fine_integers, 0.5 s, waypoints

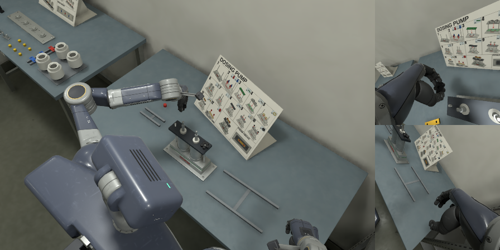R 375 -299 1114, -1 0 -100, 87 50 -1, 43, tips 15 18 124, 23 76 125, 7 76 125, -10 40 66, -21 39 60. L 548 321 1133, 0 0 -100, -87 -50 0, 23, tips 15 -28 124, 24 -66 125, 6 -65 125, -10 -43 56, -22 -41 51. Base. Camera -71 -271 2123, 45 41 -79, 67 -74 0
37541,-29879,111447,-15706,-27160,64,4310,1535,1795,12396,2348,7594,12522,660,7615,12544,-989,4002,6597,-2141,3893,5978,54776,32120,113327,27197,-15676,7,2262,1501,-2794,12408,2407,-6613,12507,604,-6500,12508,-1009,-4340,5563,-2186,-4146,5065,0,0,0

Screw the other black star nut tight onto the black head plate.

37527,-29846,111456,-15749,-27146,36,4334,1546,1762,12400,2353,7613,12525,655,7590,12568,-978,4005,6590,-2118,3894,5988,50410,32174,111423,27114,-15860,-18,805,1549,-3853,12135,2260,-6031,12352,629,-6041,12303,-1058,-4201,5613,-2136,-4119,5082,31,25,1
